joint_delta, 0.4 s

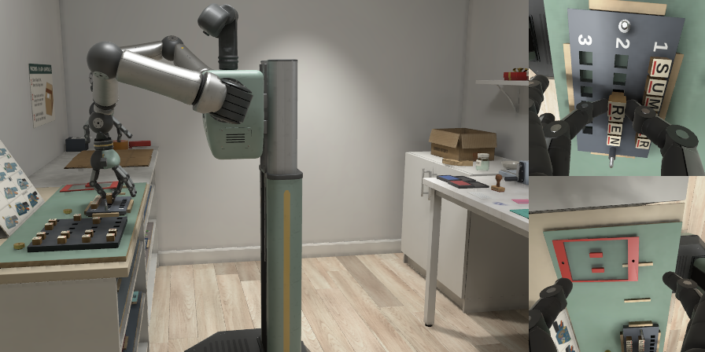R joints 144 49 -146 99 -75 30 -54, 511 -411 202, -1 -1 -100, -100 -1 1, 100, tips 0 -59 145, 23 101 130, 0 58 147, -23 102 129. L joints 111 7 -115 104 -64 19 6, 449 -9 69, -5 1 -100, 100 0 -5, 13, tips 0 16 144, 23 -78 145, 0 -15 146, -23 -78 144. Torso joints 658. Base. Camera 216 1772 454, -15 -97 -19, -99 16 0

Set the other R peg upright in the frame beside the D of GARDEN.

R500500500500500500500501t500500500i500502499m500500500r500500500 L498500499498500499500487t500485494i500500500m500522489r500500500 B500500500
